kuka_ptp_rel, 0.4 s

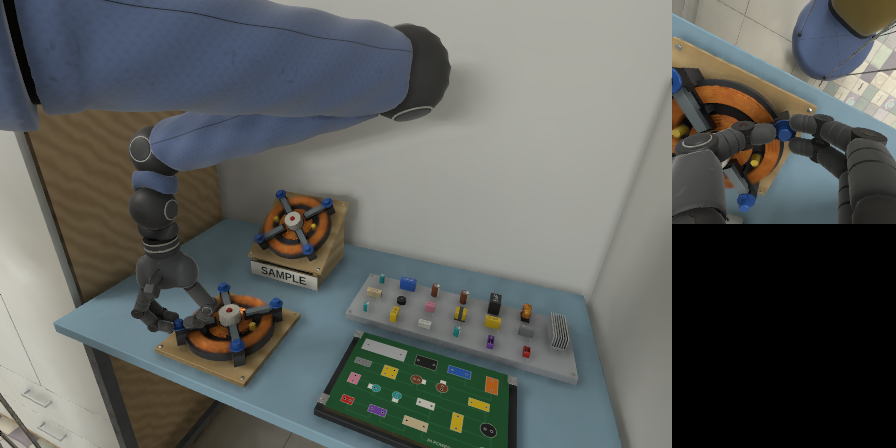R joints 87 24 -118 135 -72 -23 76, 432 -106 54, 1 1 -100, -53 85 0, 15, tips 0 -21 158, 15 15 160, -15 17 160. Torso joints 843. Base. Camera 87 -697 583, 76 48 -44, 54 -84 1

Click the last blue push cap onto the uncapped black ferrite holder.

PTP_REL {A1 0.07, A2 0.10, A3 -0.01, A4 0.26, A5 -0.06, A6 -0.05, A7 0.16}
GRIP(20.7)
SET_thumb({thumb_x 0.0, thumb_y -6.4, thumb_z 1.4})
SET_index({index_x 0.0, index_y 5.0, index_z 1.6})
SET_middle({middle_x 0.0, middle_y 6.5, middle_z 1.3})
